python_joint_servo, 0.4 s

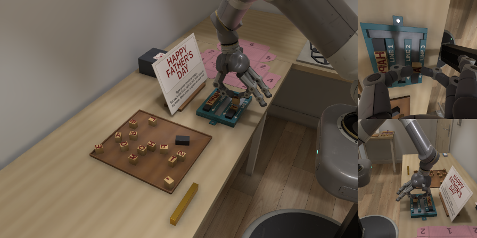R joints -19 46 -59 114 17 71 109, 428 -217 65, -25 3 -97, -96 14 25, 16, tips 0 -22 158, 30 105 171, 0 18 161, -30 105 171. Torso joints 694. Camera 294 713 697, 28 -73 -63, -93 -36 0
arm.servo_j([-0.334, 0.794, -1.034, 1.986, 0.302, 1.232, 1.899])
arm.gripper.move(0.016)
arm.move_thumb(0.000, -0.022, 0.158)
arm.move_index(0.030, 0.105, 0.171)
arm.move_middle(0.000, 0.018, 0.161)
arm.move_ring(-0.030, 0.105, 0.171)
torso.move(0.694)

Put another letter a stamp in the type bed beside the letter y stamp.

arm.servo_j([-0.326, 0.808, -1.025, 1.975, 0.294, 1.248, 1.898])
arm.gripper.move(0.001)
arm.move_thumb(0.000, -0.019, 0.157)
arm.move_middle(0.000, 0.013, 0.159)
